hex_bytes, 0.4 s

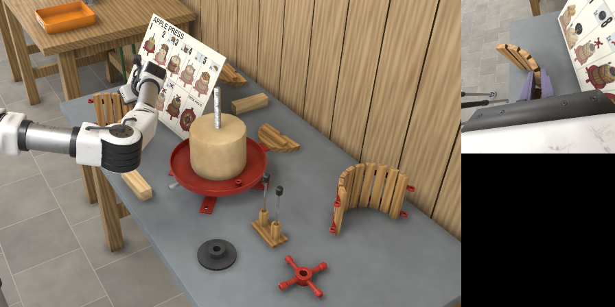R -308 901 1438, -43 70 57, 80 1 60, 12. Base. Camera 1048, 0 61 79, 100 0 0

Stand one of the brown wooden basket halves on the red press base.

9948086697F87FA7FAFFF800800800
